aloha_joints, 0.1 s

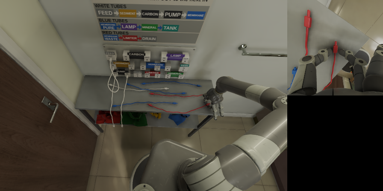R joints 41 83 46 82 122 -56 1, 646 -101 803, 0 0 -100, -69 -72 0, 19, tips 0 -22 175, 30 124 158, 0 20 178, -30 124 157. Torso joints 927. Base. Head 22 60. Camera 0 182 1779, 47 19 -86, 37 -93 0
[0.709, 1.449, 0.805, 1.437, 2.121, -0.985, 0.022, 0.13, 0.000, -0.022, 0.175, 0.030, 0.124, 0.158, 0.000, 0.020, 0.178, -0.030, 0.124, 0.157, 0.927, 0.000, 0.000, 0.000, 0.382, 1.044]

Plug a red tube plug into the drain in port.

[0.703, 1.456, 0.796, 1.433, 2.109, -0.976, 0.028, 0.07, 0.000, -0.019, 0.176, 0.030, 0.124, 0.158, 0.000, 0.015, 0.178, -0.030, 0.124, 0.157, 0.926, 0.000, 0.000, 0.000, 0.382, 1.043]
